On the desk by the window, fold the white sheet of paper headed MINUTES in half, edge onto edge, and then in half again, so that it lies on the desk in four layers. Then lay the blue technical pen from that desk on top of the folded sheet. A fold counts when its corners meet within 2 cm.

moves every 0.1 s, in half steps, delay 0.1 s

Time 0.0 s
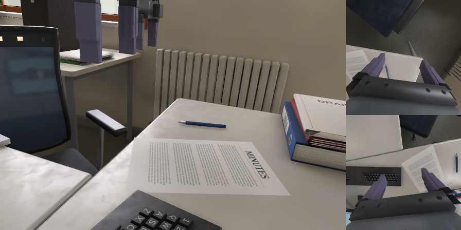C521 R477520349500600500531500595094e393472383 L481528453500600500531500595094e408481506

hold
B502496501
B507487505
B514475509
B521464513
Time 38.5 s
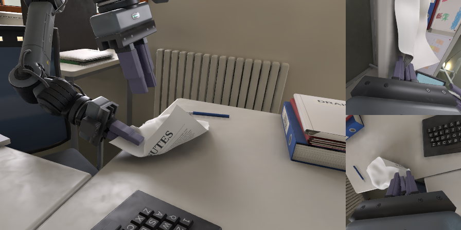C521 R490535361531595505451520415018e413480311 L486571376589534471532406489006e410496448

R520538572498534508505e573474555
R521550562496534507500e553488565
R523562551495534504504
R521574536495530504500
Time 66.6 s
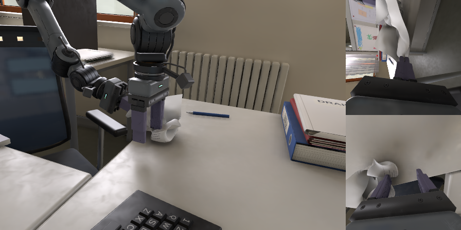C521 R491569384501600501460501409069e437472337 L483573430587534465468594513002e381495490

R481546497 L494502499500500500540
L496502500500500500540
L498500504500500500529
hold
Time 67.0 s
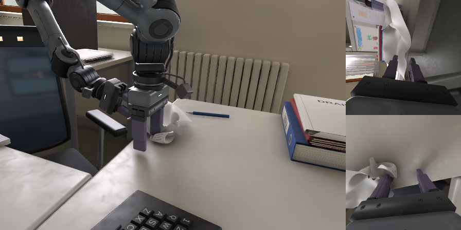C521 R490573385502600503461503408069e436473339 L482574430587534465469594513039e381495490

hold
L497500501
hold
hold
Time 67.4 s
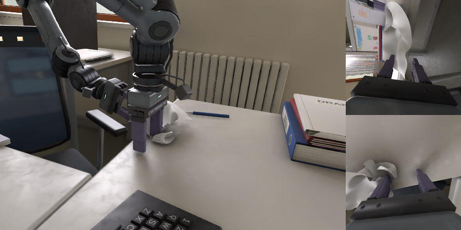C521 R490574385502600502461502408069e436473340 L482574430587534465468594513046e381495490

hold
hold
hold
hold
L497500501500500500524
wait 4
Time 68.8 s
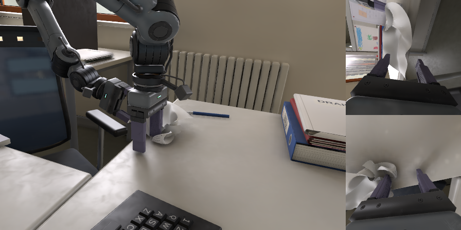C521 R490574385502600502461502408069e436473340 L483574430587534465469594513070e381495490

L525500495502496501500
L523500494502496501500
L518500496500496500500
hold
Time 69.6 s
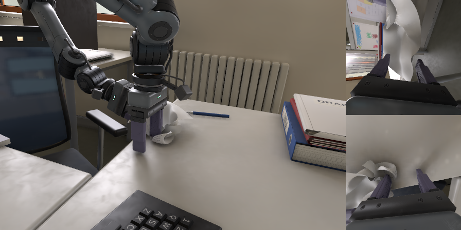C521 R490574385502600502461502408069e436473340 L489573429588534468468594512070e385497486

L496502500
L497502501500500500460
L497502501500500500460
L498500499500500500464
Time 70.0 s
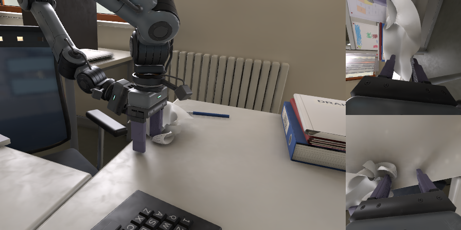C521 R490574385502600502461502408069e436473340 L489573429588534468468594512036e385497486

hold
hold
hold
hold
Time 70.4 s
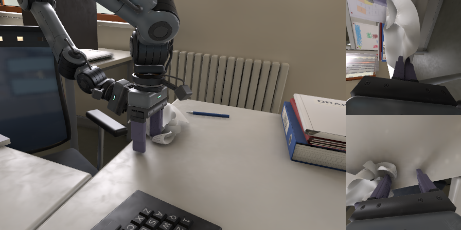C521 R490574385502600502461502408069e436473340 L489573429588534468468594512006e385497486

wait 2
R489508494
R489500494496500503500
R489488494497500501500
R494474494498500499500
R498456495499500497500 L500500500
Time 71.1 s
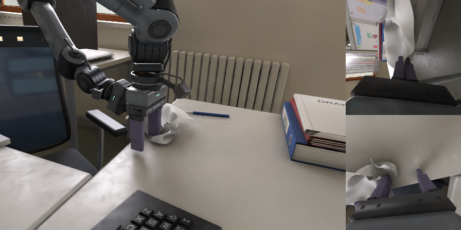C521 R489573384502600501460501408069e436473339 L489573429588534467468594512006e385497486

R500444496498500495500
R499438497499500493500
R499438497501500494500
R499442497500500496500
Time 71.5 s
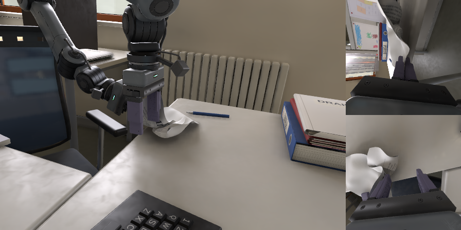C521 R488561384506600500461502408069e435472332 L489573429588534468468594512006e385497486

R499446497500500496500
R500456500500500496500e507486483
R500468500499500497500e513480484
R501482498e512484491
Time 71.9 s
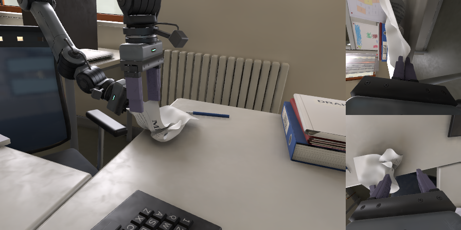C521 R488550383510600501461505408069e436469327 L489573429588534468468594512006e385497486

Re505492496
hold
hold
hold
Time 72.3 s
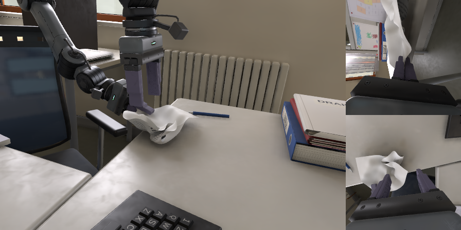C521 R488547383510599500461504408069e437467325 L489573429588534468468594512006e385497486

hold
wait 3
R506496501503518499496e510488499
R513492500504540500490e519474499
R522488501506560501500e528464504 L503500499
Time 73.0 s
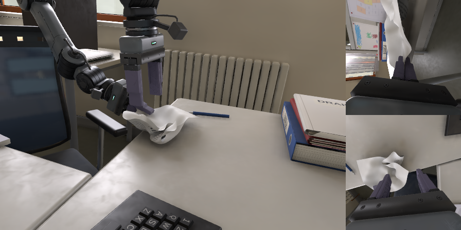C521 R489547383510599501452506412069e438466325 L489574429588534468468594512006e385497486

R529490502507576499485e527470510
R534496500509588500500e515490519
R536502501511596501493
R539512503508604502500
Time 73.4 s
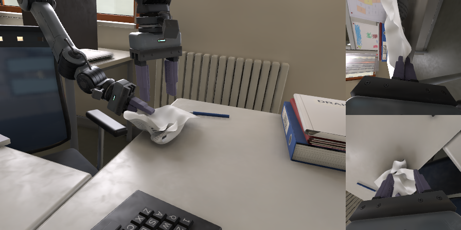C521 R496545383510599500411509456048e443461327 L489573429588534468468594512006e385497486

R540524501505604503500
R530530503504582505500
R518536501503554504500
R512548499501528503500
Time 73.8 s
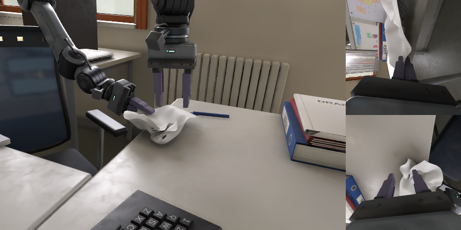C521 R503551384507600498403507522048e444463338 L489573429588534468468594512006e385497486

R505558498501510503497
R502558501501504503497
R502554501501502503497
R501544503
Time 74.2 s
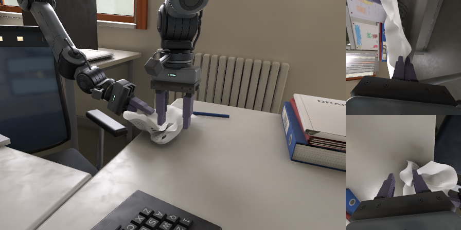C521 R504563384504600498405504531048e444464346 L489574429588534468468594512006e385497486

R500530500500500500460
R501516498500500500460
R501504498500500500469
hold
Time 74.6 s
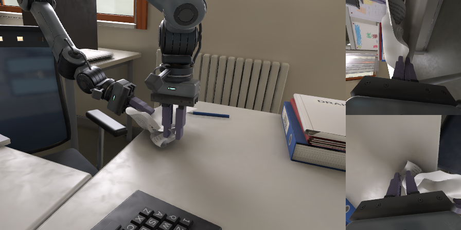C521 R504568384503600498405503531011e444464353 L489573429588534468468594512006e385497486

R499502502
hold
hold
hold
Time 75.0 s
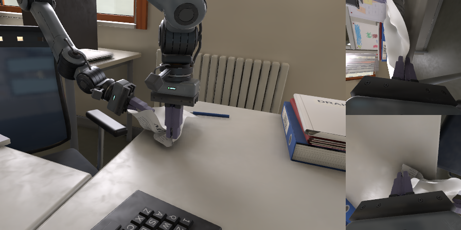C521 R504568384503600499405503531004e444464353 L489574429588534468468594512006e385497486

hold
hold
hold
hold
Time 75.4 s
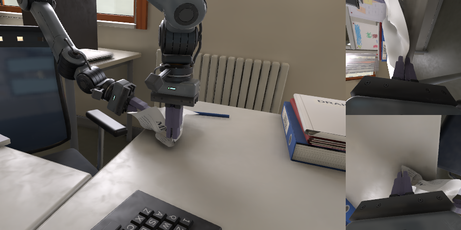C521 R504568384503600499405503531003e444464353 L489574429588534468468594512006e385497486

hold
hold
hold
hold
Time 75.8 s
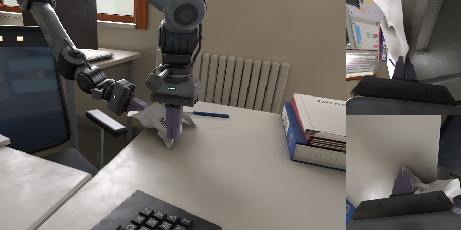C521 R504568384503600499405503531002e444464353 L489573429588534468468594512006e385497486

hold
hold
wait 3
R499496497500488500500
R499490493499476497500
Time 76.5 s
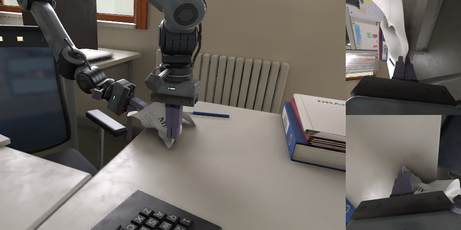C521 R504568384503600499405503530002e444464353 L489574429588534468468594512006e385497486

R499482488497464496500
R498480487496452498500
R499480486496442498500
R498482483495436497500
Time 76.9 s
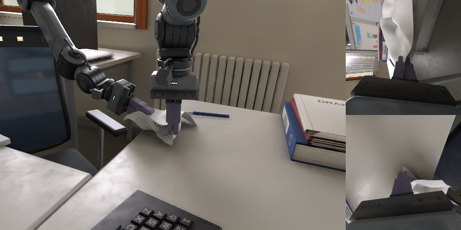C521 R504565382506600498400506499002e444464346 L489573428588534468468594512006e385497486

R499484481494434499500
R499488481492432498500
R499490481492430498500
R497494480491428500500
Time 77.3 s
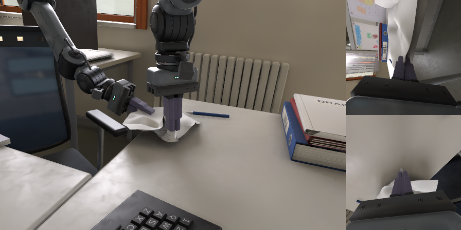C521 R503561379508600498414506450002e445462339 L489573428588534468468594512006e385497486

R498494483491430500500
R500496484492436498500
R499498486494448499500
R498500487496460500500
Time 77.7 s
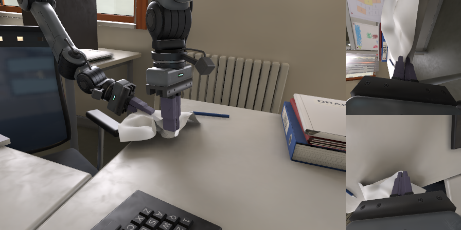C521 R503560375510600498448503414002e446458334 L489573428588534467468594512006e385497486

R500498491496478500500
R503498495
hold
hold
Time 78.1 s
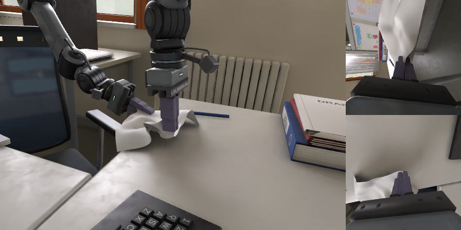C521 R502560375510599498461501408002e447456332 L489573428588534467468594512006e385497486

hold
R504502493498490499500
R505506487496478500500
R504508480494470499500
R507510474492462498500
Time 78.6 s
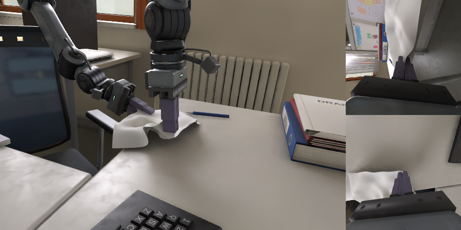C521 R502561374510599498469501405002e447456332 L489573428588534467468594512006e385497486

R508512468492456498500
R509514466492454498500
R508516468490458497500
R508514468490464497500
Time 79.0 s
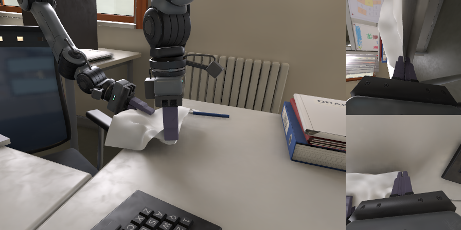C521 R503563370511599498501498400002e447454331 L489573427588534466468594511006e385497486

R507512470490474497500
R509508471492482498500
R507504474
R508502477492498498500
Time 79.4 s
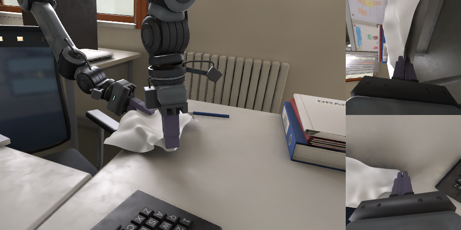C521 R503566368512599499523496403003e448454330 L489573426588534466468594511006e385497486

hold
R506500481
hold
R505500482 L498502517
R503500495496502495500 L497496514
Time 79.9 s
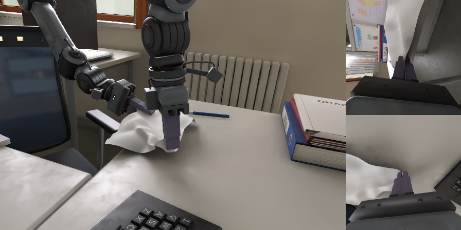C521 R504566367512599499524496403003e448454330 L489573426588534466468594511006e385497486

R503500506497502494500 L500490509
R510506499500500491500 L507490499
R521514486503500490500 L518492492
R529522475506500489500 L529496484
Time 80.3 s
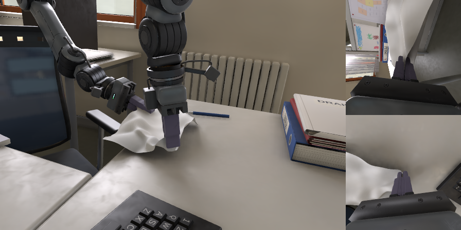C521 R504567369516599500524496403002e447454329 L490571427588534467468594512006e385497486

R535526473507500490500 L535500482e528508486
R530528478507500492500 L531500485e527506487
R523522483504502493524 L523500492
R513516489500502496500 L513500498
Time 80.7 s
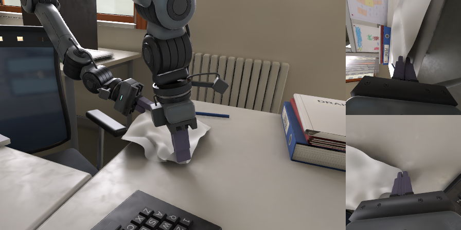C521 R510572365522597506525500403002e445457329 L496571422588534467468594512006e390499483

hold
hold
hold
hold
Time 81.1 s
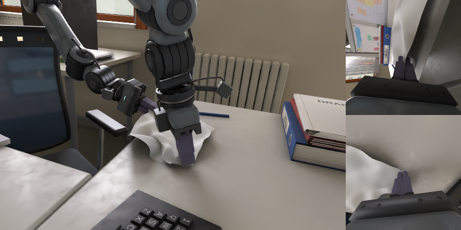C521 R512573364523597507524501403002e445458330 L498571421588534467468594512006e391499482

hold
hold
hold
hold
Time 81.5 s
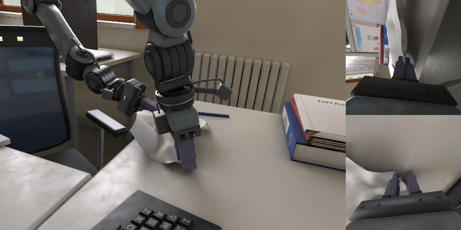C521 R512574363523597506524500403026e445459330 L498571422588534468468594512006e391499482

hold
hold
R500502500
R502504492
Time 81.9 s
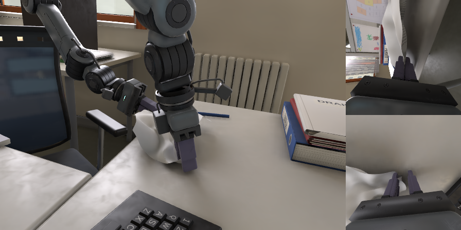C521 R512574363524597506524500403026e445459330 L498571422588534468468594512006e391499482

R504506484
R507504470
R508502459
R510502451499500497497
